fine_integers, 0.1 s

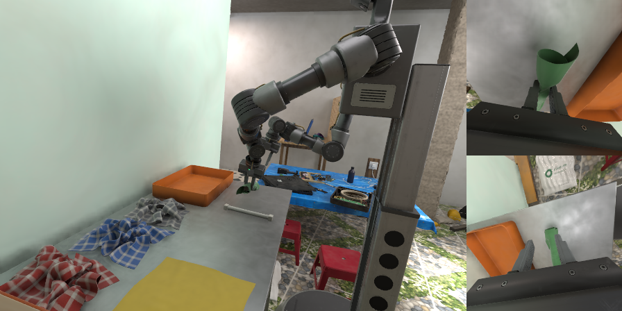R 461 -169 151, 26 1 -97, -97 -4 -26, 42. L 464 19 71, 15 -31 -94, 99 3 15, 20. Base. Camera 143 1082 452, 35 -91 -21, -92 -38 8
46088,-16942,15077,-21211,20394,-2692,4157,46436,1876,7147,19717,19916,-1612,1971,0,0,0

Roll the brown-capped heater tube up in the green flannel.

46065,-16967,15048,-21181,20401,-2705,4157,45391,1837,6118,19592,19685,-1229,1720,0,0,2
